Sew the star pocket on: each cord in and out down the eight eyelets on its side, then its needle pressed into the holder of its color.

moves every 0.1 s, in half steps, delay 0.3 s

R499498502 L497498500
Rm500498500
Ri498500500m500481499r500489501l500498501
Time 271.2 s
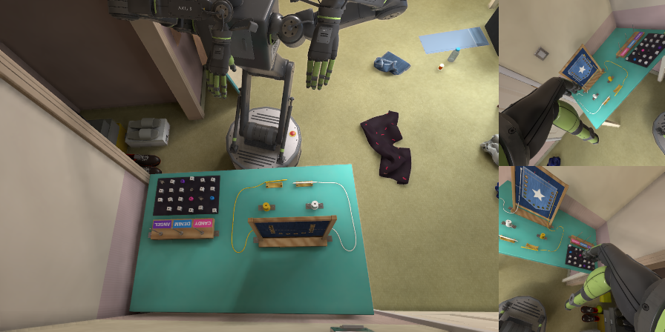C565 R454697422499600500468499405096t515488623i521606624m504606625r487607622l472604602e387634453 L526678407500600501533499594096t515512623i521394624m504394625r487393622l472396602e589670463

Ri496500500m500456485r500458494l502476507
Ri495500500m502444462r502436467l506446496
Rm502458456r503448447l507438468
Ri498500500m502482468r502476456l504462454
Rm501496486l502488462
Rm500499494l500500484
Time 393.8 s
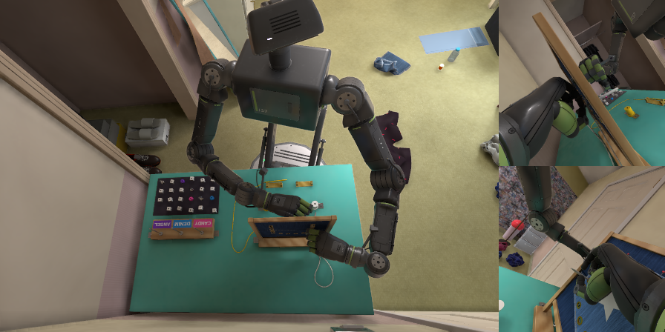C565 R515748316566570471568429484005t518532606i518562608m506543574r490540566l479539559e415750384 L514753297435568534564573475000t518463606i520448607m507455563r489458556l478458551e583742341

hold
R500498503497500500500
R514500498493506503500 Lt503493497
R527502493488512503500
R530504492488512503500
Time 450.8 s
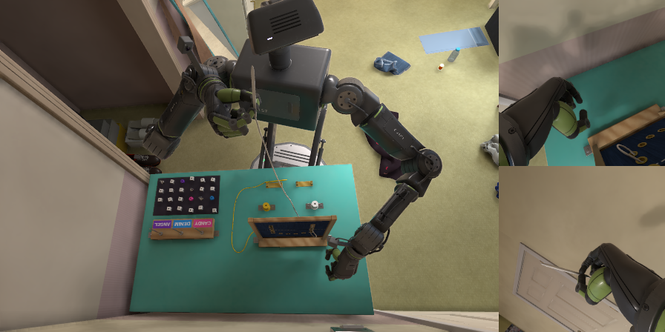C565 R490603327591475467462484409000t516536606i519550608m507545563r490543556l478542551e408681359 L527768277457586528509474596005t518468607i518438608m506457574r490460566l478461560e604724344

R503476510
hold
hold
hold
hold
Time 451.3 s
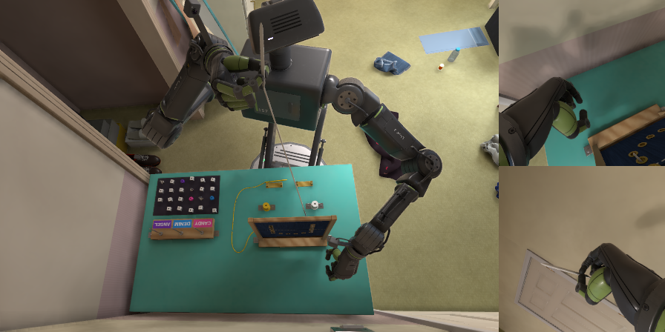C565 R494590331588472463457484411000t516536606i519550608m507545563r490543556l478542551e414666360 L528768277457586527509474596005t518468607i518438608m506457574r490460566l478461560e604724343

hold
R499500504
R498500506
hold
hold
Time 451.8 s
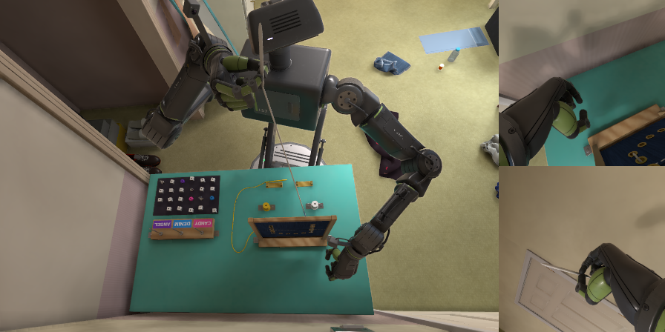C565 R494590331588472463457484411000t516536606i519550608m507545563r490543556l478542551e414666360 L527768277457586527509474596005t518468607i518438608m506457574r490460566l478461560e604724344

hold
hold
hold
R502516504507494500500 L495496504508494503500
R508536503516488499500 L489494505517488507500
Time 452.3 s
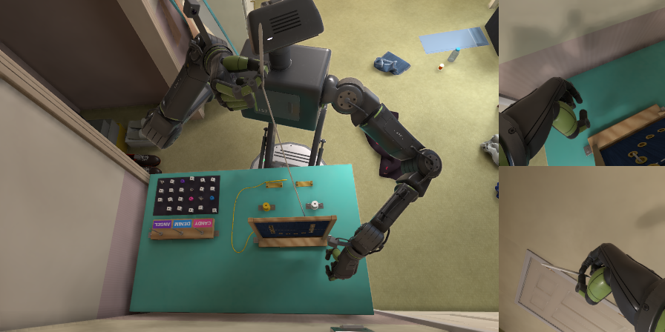C565 R494591331588472463457484411000t516536606i519550608m507545563r490543556l478542551e414666359 L527768277457586527509474596005t518468607i518438608m506457574r490460566l478461560e604724344

R509552501524482497500e496528492 L485492504522482511500
R512562501527478497500e493534493 L484490506525480510500
R513568502528478498500 L483490507527480510500
R514570500530478496500 L484492508527480510500
R516570502530478496500e482534502 L486494510526480511500
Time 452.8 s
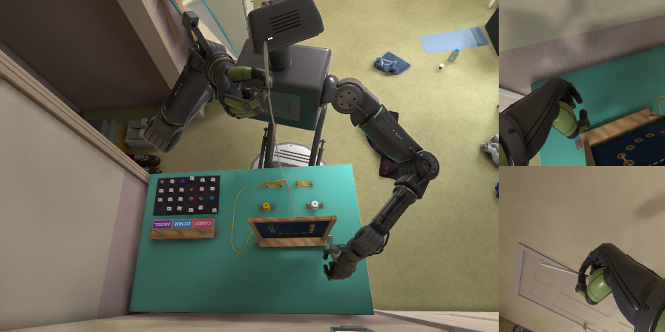C565 R497602331592476470469499405000t516536606i519550608m507545563r490543556l478542551e413672358 L525767278448578535500460591005t518468607i518438608m506457574r490460566l478461560e601725342

R516572502528478498500e477534505 L485492511526480511500
R513574502528480498500e487542501 L485490514526480511500
R514578500530480496500e498552496 L483490513526480511500
R516582499532480496500 L485494514527480510500
R516584499531480498500 L485494514527478510500
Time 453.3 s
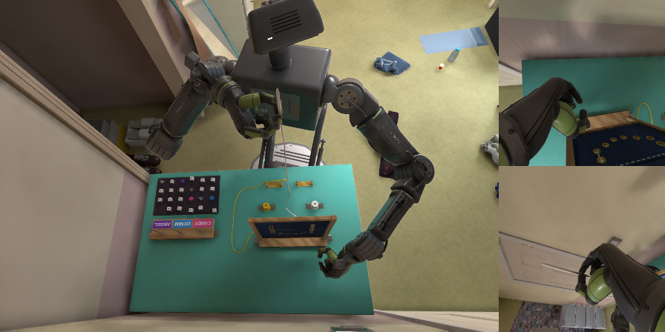C565 R501622331596480482488527404000t516536606i519550608m507545563r490543556l478542551e410683357 L520764281433562541489437577005t518468607i518438608m506457574r490460566l478461560e598726340

R514588500530480496500e498568503 L484494518527480510500
R515590503531480495500e490564510 L483492520526480511500
R514596500532482496500e493566513 L485492521526480511500
R514600500532484496500e500574514 L485492521526480511500
R514602500531486495500e500578520 L485494521527480510500
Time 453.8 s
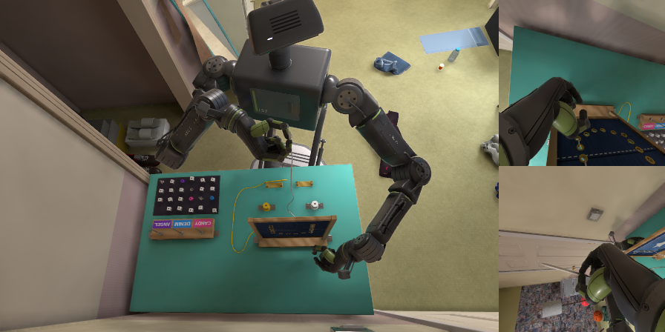C565 R505644330598480494505552415000t516536606i519550608m507545563r490543556l478542551e410697357 L516763284421546541483420557005t518468607i518438608m506457574r490460566l478461560e597728340

R514602500530488496500 L485494521526480509500
R513604502530488496500 L486494520521482508500
R513606502528490495500 L490494517517488507500
R512606501525492496500 L493494513509494504500
R510604503527494497500
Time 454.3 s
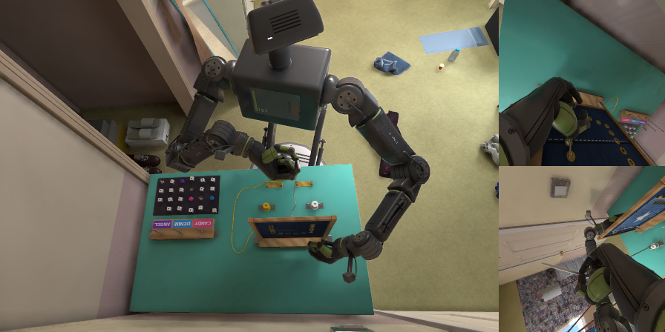C565 R510674330597476501519576438000t516536606i519550608m507545563r490543556l478542551e409721364 L511761289410528533482406530005t518468607i518438608m506457574r490460566l478461560e598730342

R510604503527496497500 L499498502
R509604501524498497500
R508604503522500496500
R507606505521502498500
R507606505521504498500
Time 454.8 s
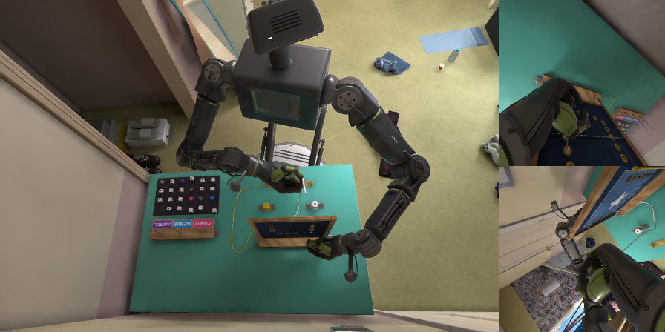C565 R513700329596472500525587457000t516536606i519550608m507545563r490543556l478542551e410736373 L511760290408524531483405526005t518468607i518438608m506457574r490460566l478461560e598730343

R505604503520504500500
R505604503520506500500
R505604503520508500500e505532541
R504604505517510500500t502511495
R503602507514512500500
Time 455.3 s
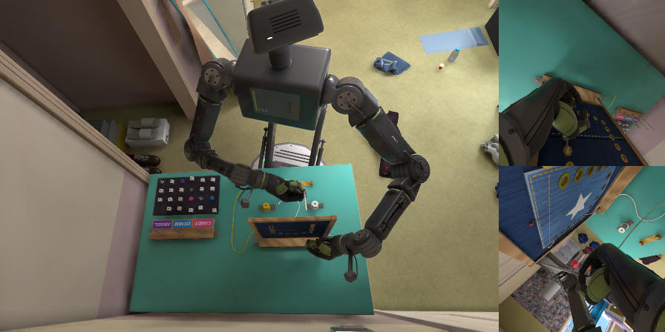C565 R515732329595471490527594477000t516536606i519550608m507545563r490543556l478542551e412752389 L511760290408524531483405526005t518468607i518438608m506457574r490460566l478461560e598730343

R503596507513512502500
R501586506513512502500
R502564504509510501500
R500542503506508502500
R499520502
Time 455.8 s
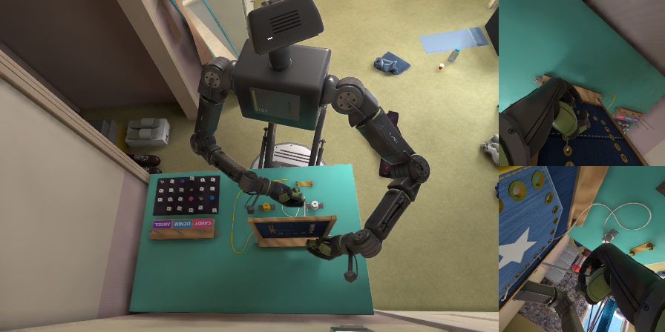C565 R516757329594473478525596487000t516536606i519550608m507545563r490543556l478542551e415759398 L511760290408524531483405526005t518468607i518438608m506457574r490460566l478461560e598731342

hold
hold
hold
hold
hold
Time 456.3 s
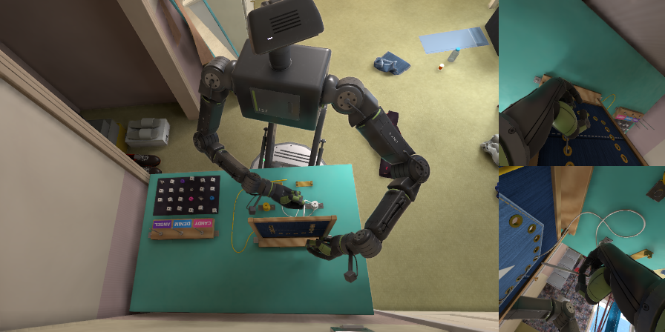C565 R516766328593474472524597490000t516536606i519550608m507545563r490543556l478542551e417761402 L511760290408524531483405526005t518468607i518438608m506457574r490460566l478461560e598731342

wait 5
R498498496511500498500
R498498489521500498500
R500498486525500496500
R500498483524500497500
R497496483516498499500
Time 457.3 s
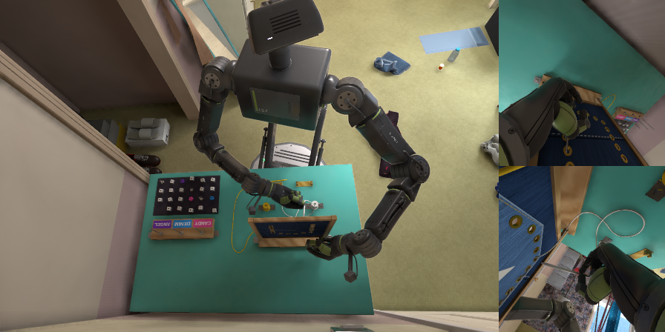C565 R516765328593475471524597493000t516536606i519550608m507545563r490543556l478542551e417761402 L511760290408524531483405526005t518468607i518438608m506457574r490460566l478461560e598731342

R497496483506500499500
R499498484498504499500
R500498483496508499500e505498493
R505500479493518500500
R510502473490528500500
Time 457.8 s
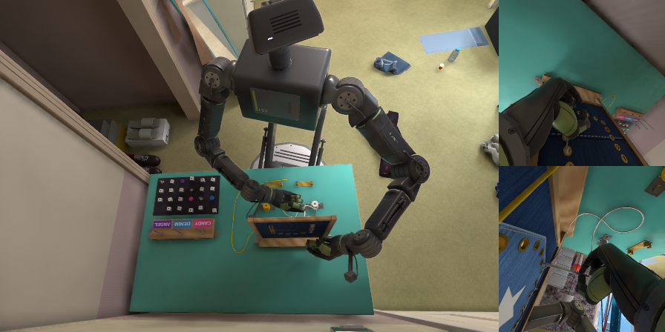C565 R516766322592478468526596509000t516536606i519550608m507545563r490543556l478542551e419760396 L511760290408524531483405526005t518468607i518438608m506457574r490460566l478461560e598731342

R510502473489530502500
R504498473490528500500
R497496473493518500500
R489494470496510499500
R483492468
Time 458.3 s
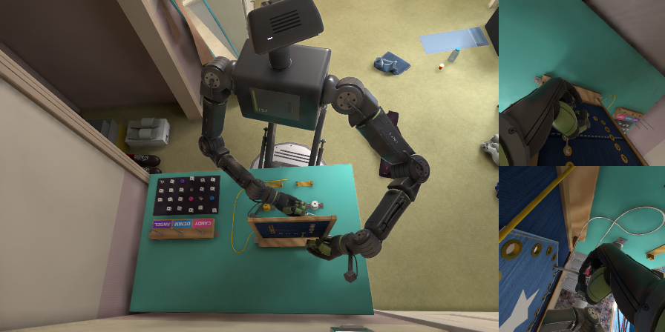C565 R518766314584475451526596496000t516536606i519550608m507545563r490543556l478542551e426763399 L511760290408524531483405526005t518468607i518438608m506457574r490460566l478461560e598731343

R484494474
R490494486
hold
R500498503
R500498503
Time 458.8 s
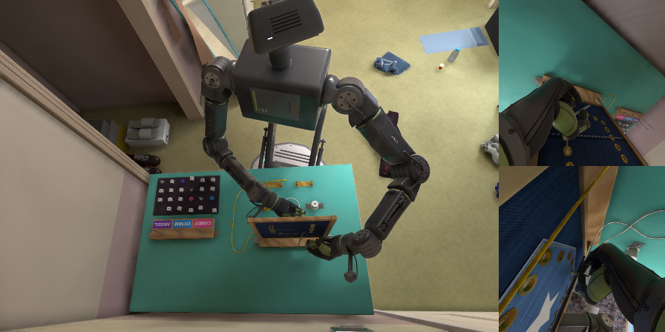C565 R515765306580473446526596491000t516536606i519550608m507545563r490543556l478542551e427762396 L511760290408525531483405526005t518468607i518438608m506457574r490460566l478461560e598731342

hold
hold
hold
hold
L498500503
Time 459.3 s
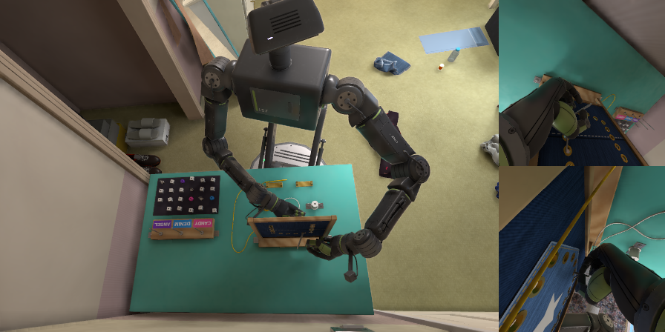C565 R515765306580473446526596491000t516536606i519550608m507545563r490543556l478542551e427762395 L511760290408524531483405526005t518468607i518438608m506457574r490460566l478461560e598731343

L490508507500498500500
L482518512502496501500
L478520514
L479518512500498500500
L479510509500498500500
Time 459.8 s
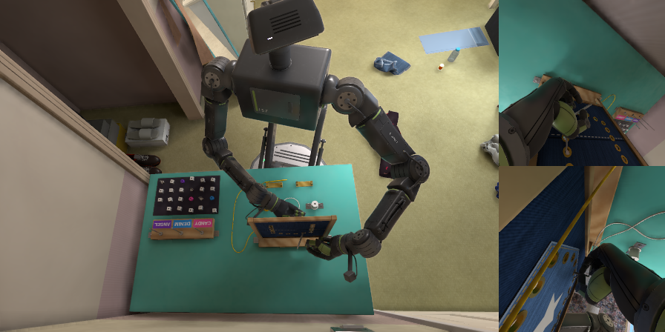C565 R515765306580473446526596491000t516536606i519550608m507545563r490543556l478542551e427762395 L509762291408524531483405525005t518468607i518438608m506457574r490460566l478461560e597732343

L479504509
L485500507
hold
hold
Lt500495500i501505500
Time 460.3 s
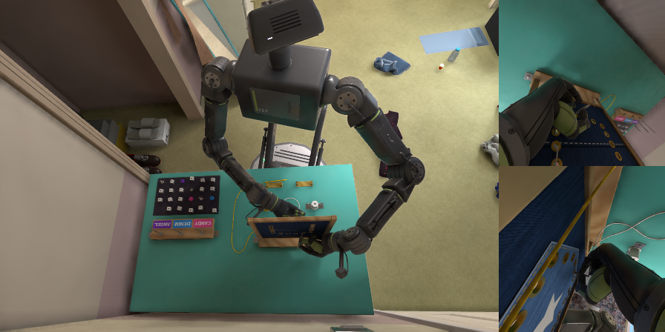C565 R515765306580473446526596491000t516536606i519550608m507545563r490543556l478542551e427762395 L504765293407523529483404524005t518468607i518438608m506457574r490460566l478461560e595734343

hold
Li501505500
Li500505500
Li500505500
Lt500499500i500505500
